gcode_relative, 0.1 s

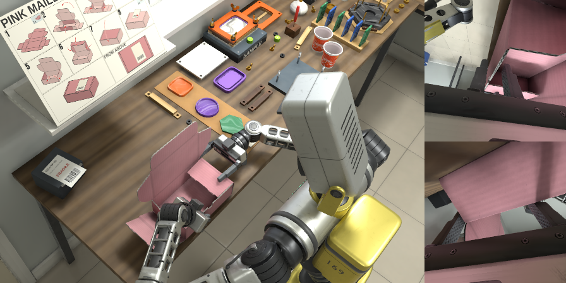R 423 -30 74, 7 99 -11, -98 9 16, 108. L 329 101 58, 0 -60 -80, 100 4 -3, 26. Base. Camera -56 622 1303, 35 -48 -80, -74 -67 8

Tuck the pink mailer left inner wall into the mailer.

T1 G91 G1 X0.0 Y0.0 Z0.0 A0.0 B0.0 C0.0 S107.7
T2 G91 G1 X-2.3 Y17.0 Z12.8 A-0.4 B-1.7 C-1.5 S25.6
